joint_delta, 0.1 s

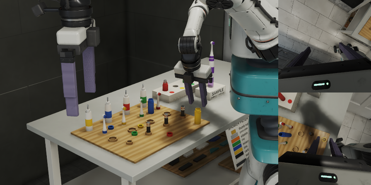R joints 82 57 -118 135 -112 89 16, 245 -297 103, -13 -32 -94, -92 39 0, 43. L joints -33 129 32 83 123 -87 13, 471 422 392, 0 0 -100, 0 -100 0, 128. Torso joints 388. Base. Camera 178 1340 769, 16 -92 -36, -99 -17 -2

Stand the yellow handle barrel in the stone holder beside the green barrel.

R490498496491490490497500 B500500500
